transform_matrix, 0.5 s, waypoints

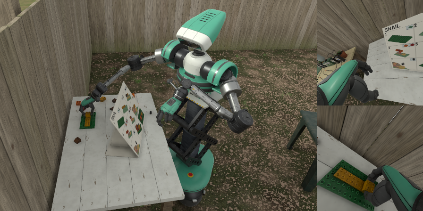R 634 -400 32, 1 -1 -100, 85 -53 2, 25, tips 14 25 124, 23 65 125, 7 66 124, -10 43 56, -22 42 51. L 459 194 265, 0 0 -100, -100 0 0, 53, tips 15 -13 124, 24 -81 126, 6 -81 125, -10 -40 66, -21 -39 60. Base. Camera 1129 893 1001, -55 -63 -55, -77 63 5
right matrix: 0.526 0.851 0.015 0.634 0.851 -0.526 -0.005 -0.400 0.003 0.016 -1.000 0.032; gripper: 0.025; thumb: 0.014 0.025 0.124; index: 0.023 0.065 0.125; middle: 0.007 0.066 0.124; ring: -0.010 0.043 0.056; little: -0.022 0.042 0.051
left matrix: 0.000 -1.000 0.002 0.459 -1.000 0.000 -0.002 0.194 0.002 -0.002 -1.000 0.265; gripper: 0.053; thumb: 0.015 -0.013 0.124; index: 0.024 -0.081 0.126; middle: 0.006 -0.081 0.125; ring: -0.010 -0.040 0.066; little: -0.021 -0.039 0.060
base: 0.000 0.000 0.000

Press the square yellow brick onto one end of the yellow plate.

right matrix: 0.525 0.851 0.001 0.633 0.851 -0.525 -0.005 -0.400 -0.004 0.004 -1.000 0.033; gripper: 0.011; thumb: 0.018 0.057 0.113; index: 0.021 0.049 0.119; middle: 0.006 0.050 0.119; ring: -0.010 0.042 0.056; little: -0.021 0.041 0.051
left matrix: 0.000 -1.000 -0.001 0.462 -1.000 0.000 0.000 0.192 0.000 0.001 -1.000 0.264
